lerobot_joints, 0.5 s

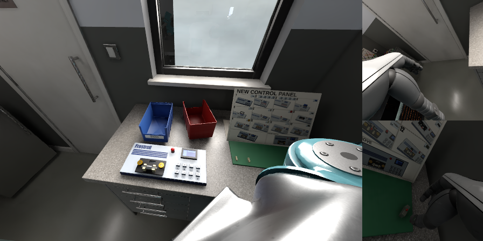R joints 77 141 -121 94 59 -19 61, -37 -739 74, 0 0 -100, 22 -98 0, 22, tips 15 21 124, 15 73 125, 6 43 74. L joints 72 65 -31 124 74 -104 45, 419 320 352, 0 0 -100, -100 0 0, 96, tips 15 12 123, 21 -106 124, 4 -106 125. Torso joints 412. Base. Head -37 41. Camera 104 -50 566, 60 -45 -66, -60 -80 0
{"right_j1.pos": 77.2, "right_j2.pos": 141.0, "right_j3.pos": -121.2, "right_j4.pos": 94.2, "right_j5.pos": 58.8, "right_j6.pos": -18.9, "right_j7.pos": 60.6, "right_grip.pos": 23, "right_thumb_x.pos": 14.8, "right_thumb_y.pos": 21.3, "right_thumb_z.pos": 124.3, "right_index_x.pos": 15.0, "right_index_y.pos": 73.0, "right_index_z.pos": 125.4, "right_middle_x.pos": 6.0, "right_middle_y.pos": 43.4, "right_middle_z.pos": 73.8, "left_j1.pos": 71.5, "left_j2.pos": 65.2, "left_j3.pos": -31.1, "left_j4.pos": 123.9, "left_j5.pos": 73.6, "left_j6.pos": -103.7, "left_j7.pos": 44.9, "left_grip.pos": 100, "left_thumb_x.pos": 15.2, "left_thumb_y.pos": 12.0, "left_thumb_z.pos": 123.1, "left_index_x.pos": 21.2, "left_index_y.pos": -105.7, "left_index_z.pos": 124.2, "left_middle_x.pos": 4.1, "left_middle_y.pos": -106.2, "left_middle_z.pos": 125.3, "t1.pos": 411.7, "forward.pos": 0.0, "left.pos": 0.0, "turn_left.pos": 0.0, "pan.pos": -36.8, "tilt.pos": 41.2}

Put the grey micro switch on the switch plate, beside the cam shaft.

{"right_j1.pos": 81.4, "right_j2.pos": 140.6, "right_j3.pos": -122.6, "right_j4.pos": 93.8, "right_j5.pos": 54.7, "right_j6.pos": -21.0, "right_j7.pos": 62.2, "right_grip.pos": 23, "right_thumb_x.pos": 14.8, "right_thumb_y.pos": 21.4, "right_thumb_z.pos": 124.3, "right_index_x.pos": 15.2, "right_index_y.pos": 73.1, "right_index_z.pos": 125.1, "right_middle_x.pos": 6.1, "right_middle_y.pos": 43.0, "right_middle_z.pos": 73.5, "left_j1.pos": 71.6, "left_j2.pos": 65.1, "left_j3.pos": -31.1, "left_j4.pos": 123.9, "left_j5.pos": 73.6, "left_j6.pos": -103.8, "left_j7.pos": 45.0, "left_grip.pos": 100, "left_thumb_x.pos": 15.2, "left_thumb_y.pos": 12.0, "left_thumb_z.pos": 123.1, "left_index_x.pos": 21.2, "left_index_y.pos": -105.7, "left_index_z.pos": 124.2, "left_middle_x.pos": 4.1, "left_middle_y.pos": -106.2, "left_middle_z.pos": 125.3, "t1.pos": 411.7, "forward.pos": 0.0, "left.pos": 0.0, "turn_left.pos": 0.0, "pan.pos": -36.8, "tilt.pos": 41.2}
